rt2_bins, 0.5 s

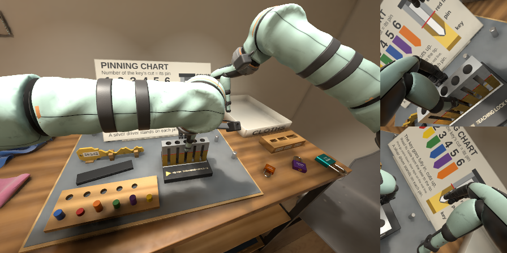R 607 -209 201, -4 3 -100, 92 38 -2, 81, tips 13 -10 103, 18 89 104, 3 90 105. L 558 -118 100, 3 0 -100, -100 0 -3, 21, tips 12 -20 105, 19 -53 106, 5 -54 106. Base. Head -16 17. Camera 256 -27 375, 78 -26 -57, -26 -96 9

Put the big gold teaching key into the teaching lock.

0 128 128 128 128 128 128 0 128 128 128 128 128 128 128 128 128 128 128 127 128 128 128 135 129 134 128 127 120 128 127 121 128 128 128 128 128 128
